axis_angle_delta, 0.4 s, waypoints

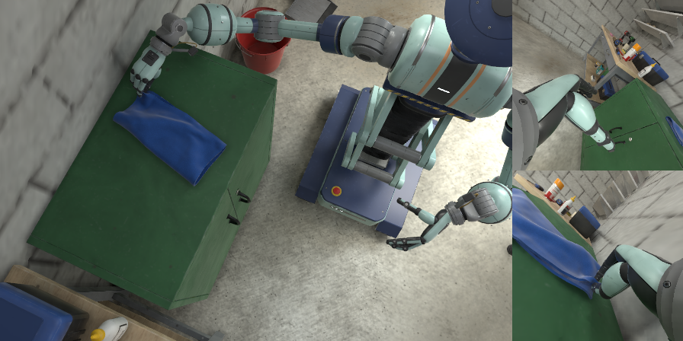R 414 -800 932, 48 -24 -84, 86 -6 51, 0, tips 15 39 122, 16 57 124, 7 45 63, -10 43 56. L 479 27 927, 7 -93 -36, -97 -14 19, 96, tips 15 12 123, 21 -106 124, 4 -106 125, -13 -107 122. Camera 784 -255 2058, -24 -11 -96, -40 91 -1

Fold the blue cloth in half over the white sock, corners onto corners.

right position: 0.4 0.0 0.2; rotation: -0.49 -0.79 0.38 0.2; gripper: 0.4; thumb: 0.0 -0.8 0.2; index: -0.1 0.6 0.1; middle: 0.0 -0.1 0.7; ring: 0.0 -0.2 0.6
left rotation: -0.47 -0.88 -0.06 0.1
